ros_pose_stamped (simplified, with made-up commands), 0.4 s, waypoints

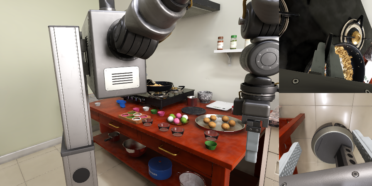R 281 -461 224, 1 1 -100, -82 -57 -1, 92. L 537 793 261, 60 12 -79, 72 -51 48, 5. Base. Camera -104 -727 451, 34 91 -21, 93 -36 -4
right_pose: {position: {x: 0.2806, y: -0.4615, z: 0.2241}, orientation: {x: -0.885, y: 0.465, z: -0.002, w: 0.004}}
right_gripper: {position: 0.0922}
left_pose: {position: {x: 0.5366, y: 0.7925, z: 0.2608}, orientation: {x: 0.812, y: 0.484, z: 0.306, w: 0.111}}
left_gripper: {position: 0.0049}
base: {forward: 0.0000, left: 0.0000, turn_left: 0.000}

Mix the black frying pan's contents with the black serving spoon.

right_pose: {position: {x: 0.2807, y: -0.4617, z: 0.2239}, orientation: {x: -0.885, y: 0.465, z: -0.002, w: 0.004}}
left_pose: {position: {x: 0.5385, y: 0.7950, z: 0.2752}, orientation: {x: 0.812, y: 0.485, z: 0.305, w: 0.111}}
left_gripper: {position: 0.0014}
base: {forward: -0.0001, left: 0.0000, turn_left: 0.000}
